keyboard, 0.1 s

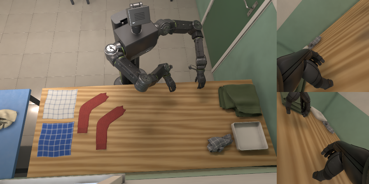R 269 1336 597, 6 99 -8, 60 -10 -79, 52, tips 12 7 105, 17 72 106, 3 72 105, -10 72 102, -23 73 92. L 489 1337 619, 1 99 -14, -19 14 97, 52, tips 13 -7 105, 17 -72 105, 3 -72 105, -11 -73 102, -23 -74 92. Base. Camera 2217, 0 92 38, 100 0 0

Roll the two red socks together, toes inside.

B -12 -28 0.1
